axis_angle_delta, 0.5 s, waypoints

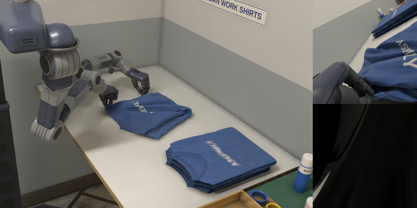R 406 112 837, 12 6 -99, 86 49 14, 0, tips 13 40 125, 25 50 126, 6 53 125, -10 43 56, -22 42 51. L 622 131 837, 21 -33 -92, -49 78 -39, 0, tips 15 -39 122, 24 -47 125, 5 -40 122, -10 -43 56, -22 -41 51. Base. Camera -284 -1293 1692, 50 72 -47, 84 -54 7

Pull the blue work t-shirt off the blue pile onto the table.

right position: 0.2 3.9 -0.7; rotation: 0.18 -0.03 0.98 1.9; gripper: 0.0; thumb: 0.4 2.1 -0.9; index: -0.4 -1.1 -0.4; middle: -0.1 -0.8 -0.4; ring: 0.0 0.0 0.0; little: 0.0 0.0 0.0
left position: 0.2 3.3 -0.7; rotation: 0.22 0.14 0.96 2.4; thumb: 0.5 -3.1 -1.7; index: -0.8 1.8 -0.9; middle: -0.1 1.0 -0.8; ring: -0.1 0.1 0.0; little: 0.0 0.0 0.0
base: 0.0 0.0 0.0
